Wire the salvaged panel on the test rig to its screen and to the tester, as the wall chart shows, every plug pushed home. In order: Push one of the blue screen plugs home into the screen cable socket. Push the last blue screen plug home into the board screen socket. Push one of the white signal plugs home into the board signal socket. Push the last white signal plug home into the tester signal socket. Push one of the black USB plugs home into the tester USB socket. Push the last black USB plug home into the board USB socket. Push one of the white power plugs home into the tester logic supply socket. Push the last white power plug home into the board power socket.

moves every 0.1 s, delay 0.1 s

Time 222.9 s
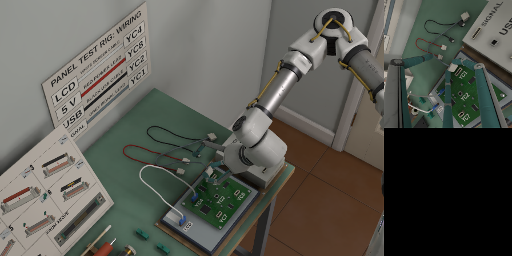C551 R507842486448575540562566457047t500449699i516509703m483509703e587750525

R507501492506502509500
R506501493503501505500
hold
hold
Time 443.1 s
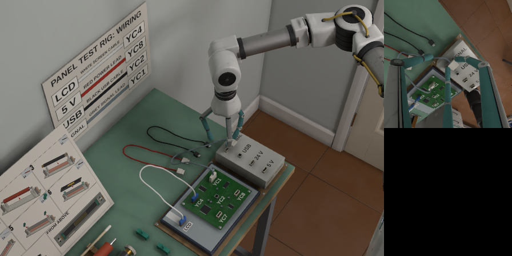C551 R523841508506600497592493461047t500449699i526512703m491504700e604750530

R513499479510501502500
R513499479510501502500
R512500480508501501500
R511501483505501501500
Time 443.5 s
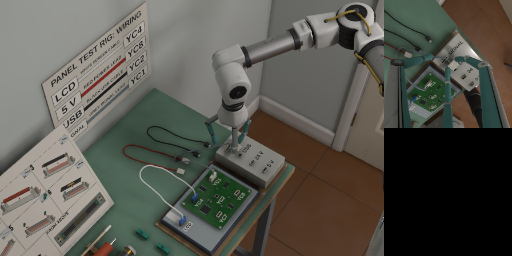C551 R527840503504600507591499459047t500449699i526512703m491504700e604748530

R508503486
R506504489501500500500
R504504492
R502504495
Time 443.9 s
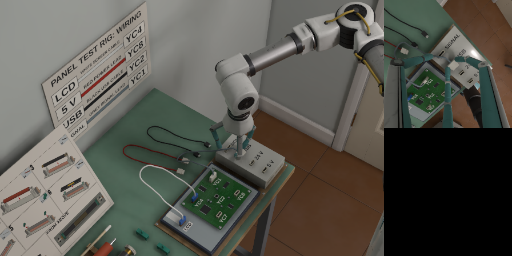C551 R529842499504599511591501459047t500449699i526512703m492504700e603748530

R501503498
R500503500
R499502501
R498502501
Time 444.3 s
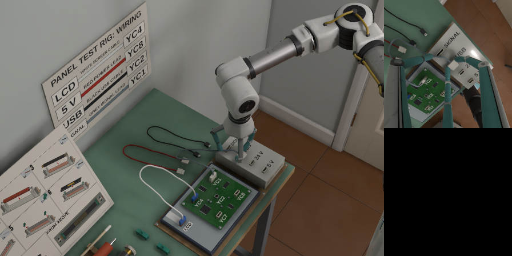C551 R530843498504599511591501459047t500449699i526512703m492504699e603749530

R498502500
hold
hold
hold
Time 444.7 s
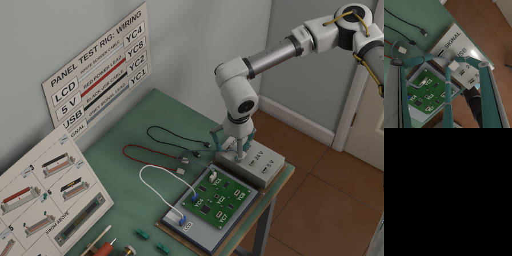C551 R529843499504599511591501459047t500449699i526513703m492505699e603749530

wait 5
R500501500
R499502500
R499502501
hold
hold
hold
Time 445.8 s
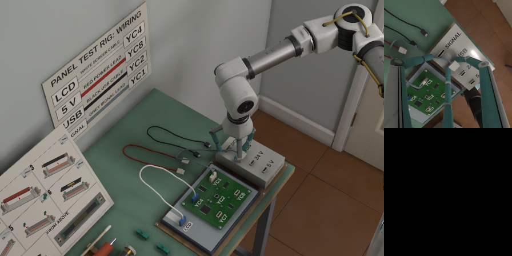C551 R529844499504599511591501459047t500450699i526513703m492505699e602749530

R500501500
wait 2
R500499499
R501497499
R502495500
R502493501
R502494501
hold
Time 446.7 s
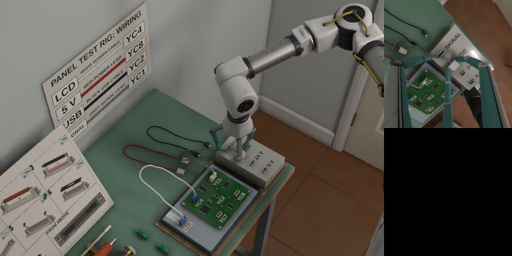C551 R529843499504599511591501459047t500449699i526513703m492505699e603748530

hold
hold
hold
hold
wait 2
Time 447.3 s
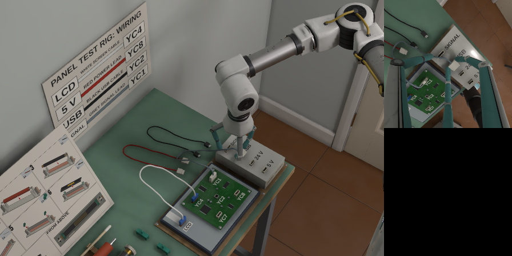C551 R529842500504599511591501459047t500449699i526513703m492505699e603748530

hold
hold
R501500499
R501501499
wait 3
R500499498
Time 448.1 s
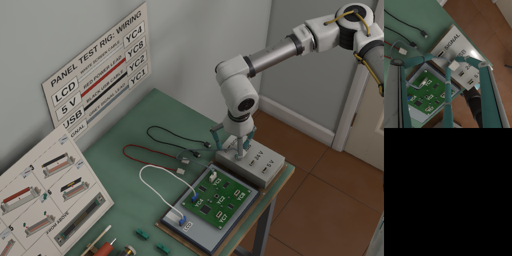C551 R529843500504599511591501459047t500449699i526513703m492505699e604749530

Re500496500
hold
hold
hold
hold
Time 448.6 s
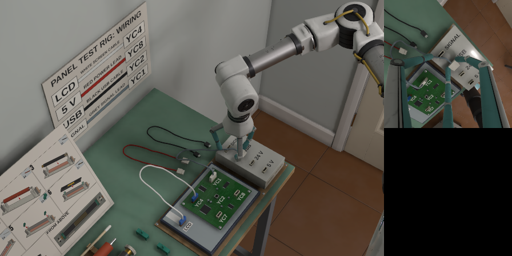C551 R529843500504599511591501459047t500449699i526513703m492505699e603747530

Ri490497498m495503500
Ri488497498
Rm496503499
Rm499503498
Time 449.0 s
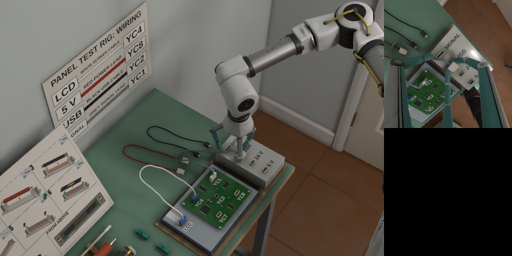C551 R529843500504599511591501459048t500449699i520511702m484508700e603747530

Ri493498498m504502498
Ri492498498m509501499
Ri492498498m508502500
hold
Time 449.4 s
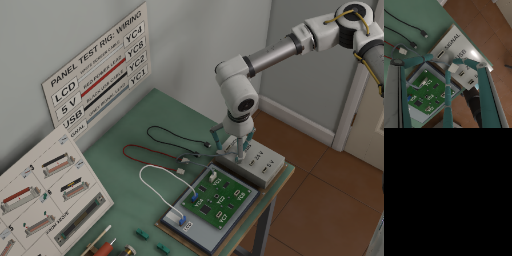C551 R529843500504599511591501459049t500449699i519511702m483510700e603747530

hold
hold
R501496500501503503500
R501494501502506507500
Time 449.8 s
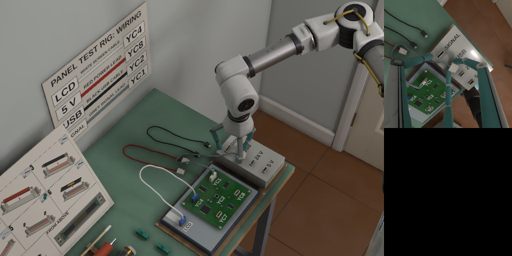C551 R529843500504599511591501458049t500449699i519511702m483511700e603747530

R500490502503511512500
R500488503503513515500
R499488503503515517500
R499489504504514518500
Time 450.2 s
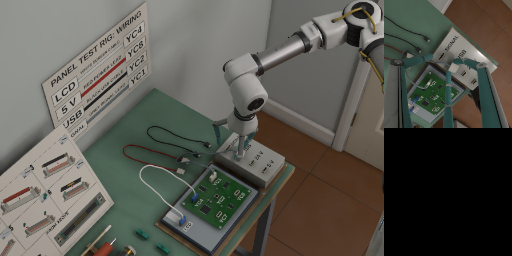C551 R528840501491599514584515448049t500449699i519511702m483511700e610747531

R497492505507510518500
R495495505510506519500
R492498505513502519500
R491500506514501519500
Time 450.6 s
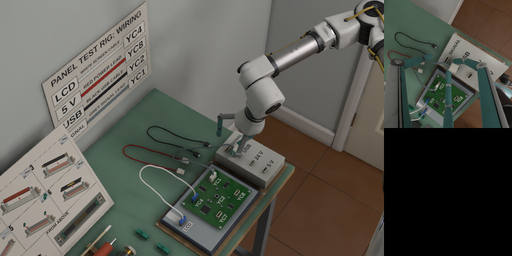C551 R526838504474593525574536443049t500449699i519511702m483512700e617747532

R491501506515500519500
R491502506515500520500
R491502506515500520500e504509501
R491502506515500519500
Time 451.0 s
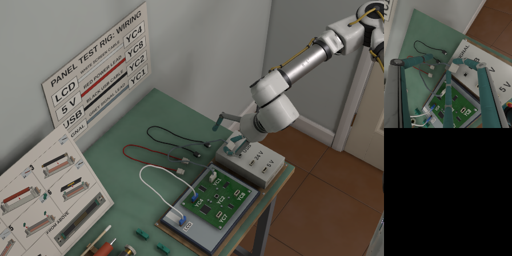C551 R522838508456581539564559450049t500449699i519510702m483512700e618750533

R492503505512500516500
R494504502509500513500
R497506501506500508500
R500507499
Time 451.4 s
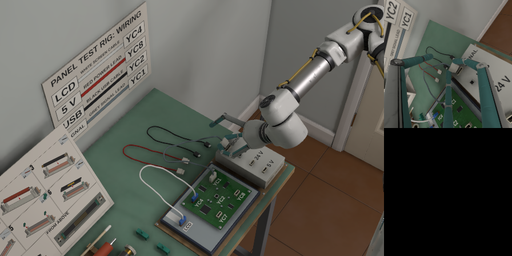C551 R519839510445568548554573458049t500449699i519510702m483512700e617753533

R501507498
R501506498
hold
hold
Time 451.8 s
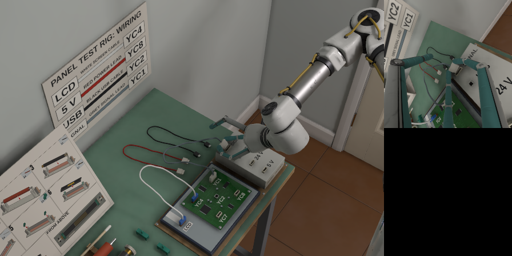C551 R519841510444567549553574459049t500449699i519510702m483512700e616755532

hold
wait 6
R501499498499502501500
R502499497497504502500
R503498497
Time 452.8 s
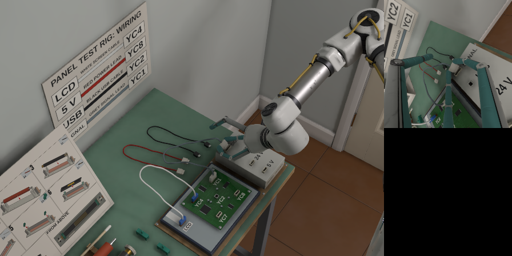C551 R519841510444567549552574458049t500449699i519510702m483512700e616755532

R503497497497503500500
R502496497497501498500
R502495497497501496500
R502495497496500494500
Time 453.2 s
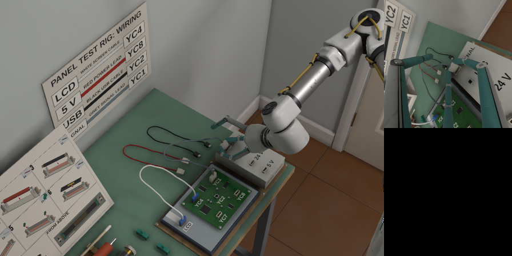C551 R520841509446569548551572454049t500449699i519510701m483512700e616755533

R502495498495500493500
R501495498494500492500
R501495498493500491500e504487501
R500495499492500488500e501488500
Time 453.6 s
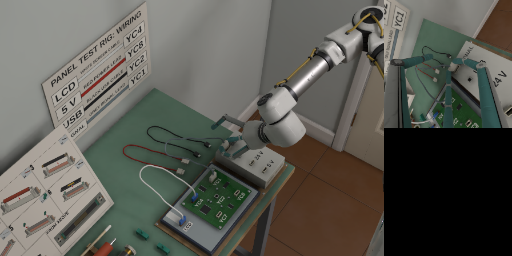C551 R520840509452576544557565450049t500449699i519510701m483512700e617752533

R500495499490500486500e501489500
R498496500488500484500e497489499
R497496501486500483500e496491499
R496497501486500482500
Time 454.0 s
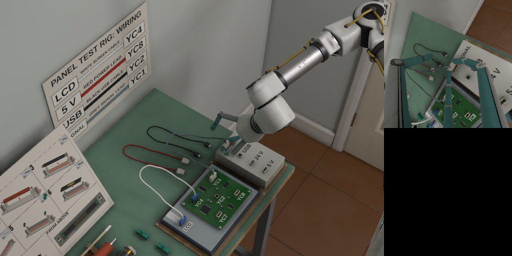C551 R521840509465587534566549443049t500449699i519509701m483512700e615748532

R495497502485500481500
R495497502485500481500
R494498502485500481500
R495499502485500481500
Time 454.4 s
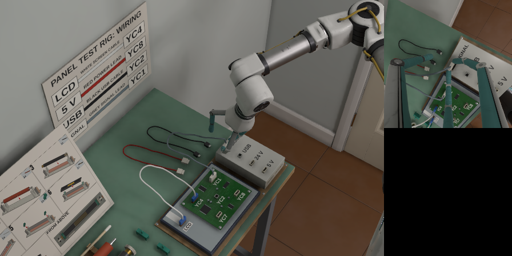C551 R521840509484597519573525437049t500449699i519509701m483512700e610747531

R495500502485500481500
R495500502486500481500
R495500502487500483500
R496499500491500488500
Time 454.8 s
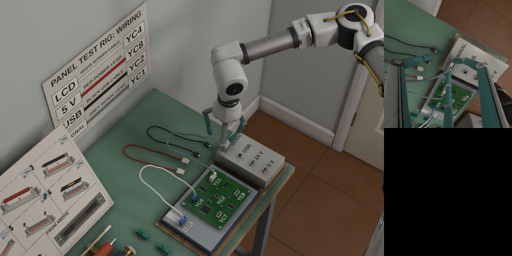C551 R520841509504600503576499435049t500449699i519509701m483512700e601749530

hold
R500498499498500498500
hold
hold
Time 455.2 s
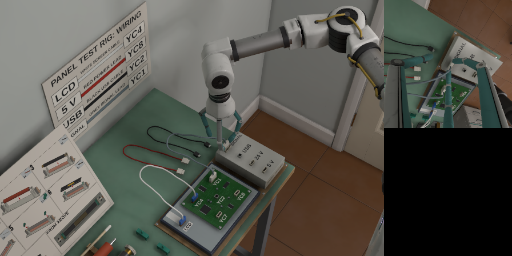C551 R520841509509600498575492435049t500449699i518509701m483512700e598750529

hold
R501499498
hold
hold
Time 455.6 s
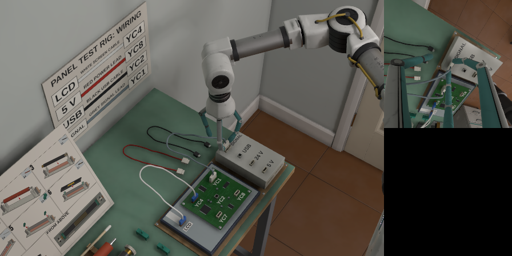C551 R520841509509600498575492435049t500449699i519509701m483512700e599750529

hold
hold
hold
R501496498504501504500m508492498
R502493497508501508500m513488496
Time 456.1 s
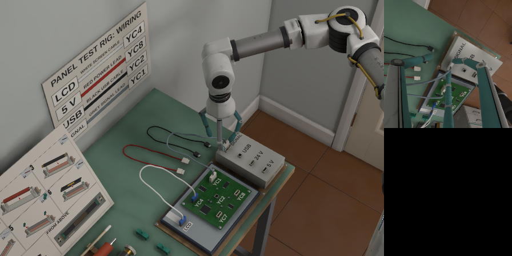C551 R520841509509600498575492435049t500449699i518509701m483512700e599750529

R505491496512501513500m517486495
R508489494513501515500m520490493e525487506
R509491493m521498494e523491506
R509493492505500507500m517510495
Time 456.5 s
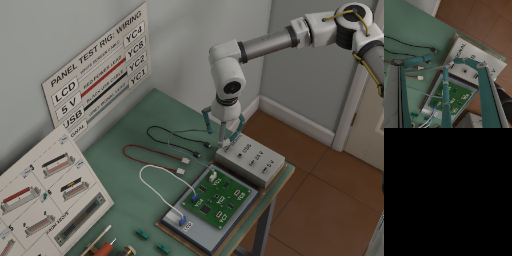C551 R521839509497599510575509434045t500449699i521513702m491495697e606746530

R508497492
R507499494
hold
hold
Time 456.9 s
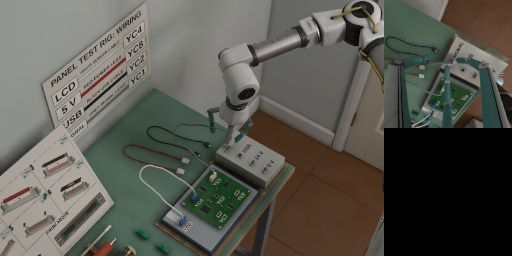C551 R523838507493599513574514434046t500449699i525516703m494502697e608746531

hold
hold
Ri489494496m505497501
Ri476487494m509495501
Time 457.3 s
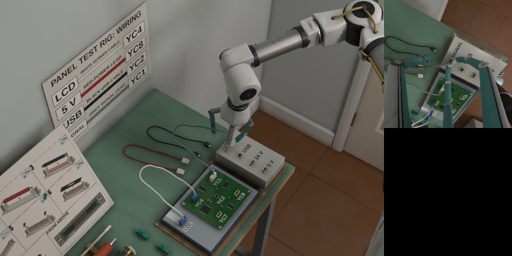C551 R523838507493599513574514434046t500449699i526515703m493504697e608746531

Rm512493501
Ri479489495m519496497
Rm528500492
Rm529507490
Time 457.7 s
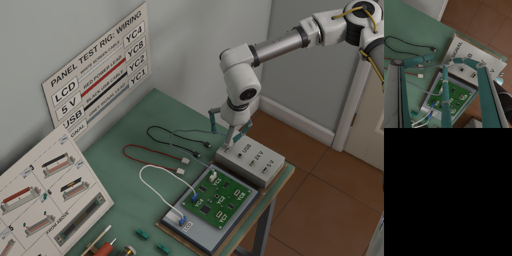C551 R523838507493599513574514434044t500449699i521510702m490495702e608746531

R500498498m518512492
Rm494508500
Rm485505505
Rm484503506
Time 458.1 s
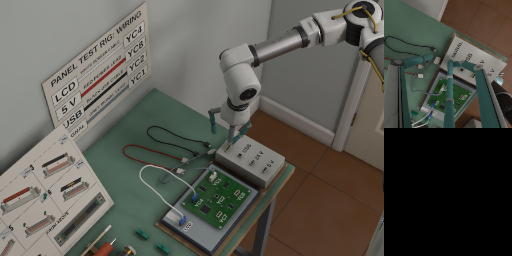C551 R523838507493599513574514434036t500449699i506508699m512498692e608746531

hold
Rm494505503
hold
Rm499503501
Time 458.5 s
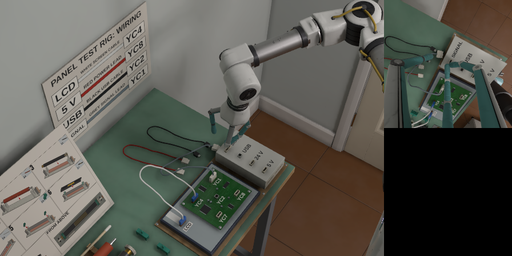C551 R523838507493599513574514434028t500449699i505505699m497499697e608746531

hold
hold
hold
hold
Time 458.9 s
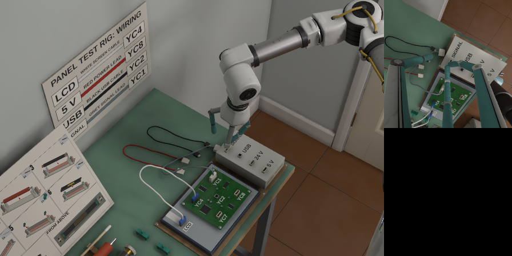C551 R523838507493599513574514434029t500449699i505503698m495500698e608746531

Rt500477500i517510501m485511501
Rt500481501
Rt500473498m484510501
Rt500470493i506503500m492505500
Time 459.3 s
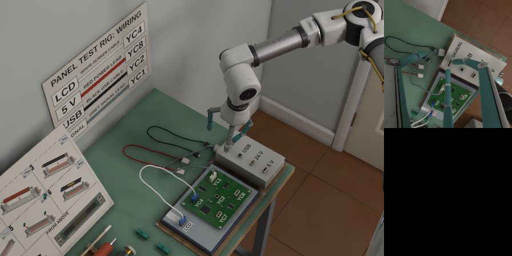C551 R523838507493599513574514434067t500427700i521512699m481511699e608746531

Rt500471493i502501500
Rt500479494
Rt500486497
Rt500488497
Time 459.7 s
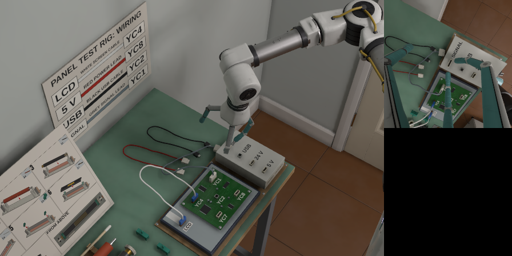C551 R523838507493599513574514434093t500395692i523513699m477513699e608746531

Rt500489497
Rt500488495
Rt500489495
Rt500489495
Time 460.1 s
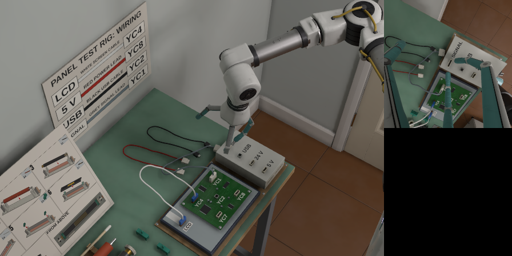C551 R523838507493599513574514434103t500379687i523513699m477513699e608746531

Rt500491496
Rt500493496
R500499499t500497498
R496499503498498499500t500498499
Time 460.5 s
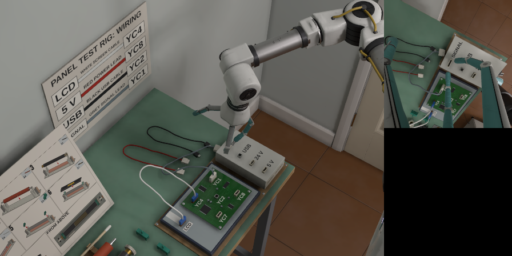C551 R523838507493599513574514434110t500369682i523513699m477513699e608746531

R490500509496495498500
R482501517493492497500
R476502522490489495500
R474504524489487495500
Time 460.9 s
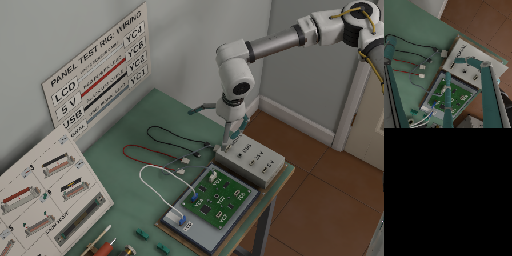C551 R519839511495600506579507439111t500368681i523513699m477513699e606748531

R475507523489487495500
R481513517490488496500
R487518511492490497500
R493523506493491497500
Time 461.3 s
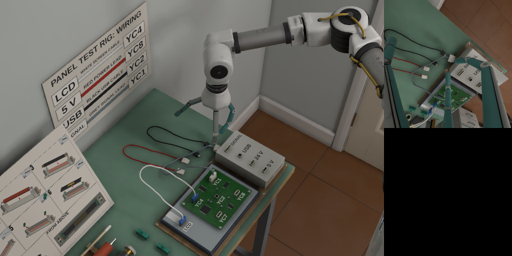C551 R512842517501600494586496450111t500368681i523513699m477513699e599752529

R495524505494492497500
R496521503495494498500
R497517502496495498500
hold
